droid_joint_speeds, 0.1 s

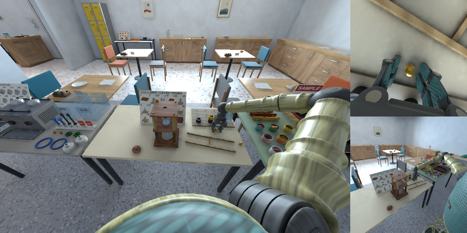R joints 134 77 13 98 -85 -55 -136, 581 -676 19, 1 0 -100, 50 86 0, 50. Torso joints 634. Base. Head -27 41. Camera 126 -50 772, 67 -34 -66, -45 -89 -1

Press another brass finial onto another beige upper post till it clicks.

[0.00, 0.00, 0.00, 0.00, 0.00, 0.00, 0.00, 0.56, 0.000, 0.000, 0.000, 0.00, 0.00, 0.00]
